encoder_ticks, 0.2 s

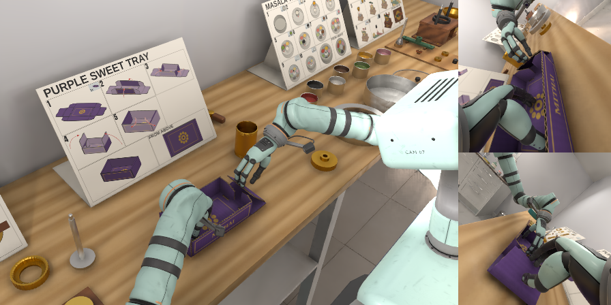R joints 58 55 -38 99 127 -66 -26, 515 -94 54, 3 36 -93, 12 92 36, 24, tips 13 23 103, 18 62 105, 3 59 105. L joints 60 42 -38 107 89 -86 23, 517 63 14, 6 2 -100, -46 89 -1, 69, tips 11 3 104, 16 -78 105, 3 -79 105. Torso joints 181. Base. Camera 45 518 784, 51 -58 -64, -72 -69 4
2713,2677,1611,3177,3496,1302,1748,24,13,23,103,18,62,105,3,59,105,2726,2527,1613,3266,3057,1067,2312,69,11,3,104,16,-78,105,3,-79,105,181,0,0,2048

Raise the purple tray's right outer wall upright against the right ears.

2724,2663,1611,3160,3511,1279,1726,34,12,18,104,18,61,105,4,67,107,2720,2521,1605,3255,3050,1068,2304,69,13,2,105,18,-79,106,3,-80,106,180,0,0,2048
